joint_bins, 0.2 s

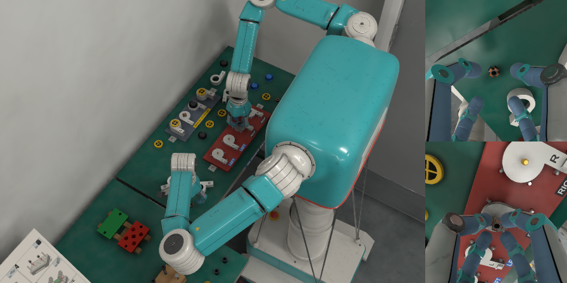R joints 101 22 -114 108 89 -48 -50, 334 -45 845, 0 0 -100, -89 45 0, 18, tips 0 -16 123, 16 0 123, 0 16 123, -15 0 123. L joints 36 68 -54 128 -114 84 77, 327 301 846, 0 -1 -100, 97 23 0, 46, tips 0 29 123, 30 0 123, 0 -30 123, -29 0 123. Torso joints 468. Base. Camera -232 948 2415, 32 -46 -83, -86 -50 -6

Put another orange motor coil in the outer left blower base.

128 128 128 128 128 128 128 32 128 130 128 126 128 128 128 127 128 130 128 128 127 128 129 128 128 128 134 85 128 126 128 126 128 128 128 131 128 130 128 128 128 128 128 128
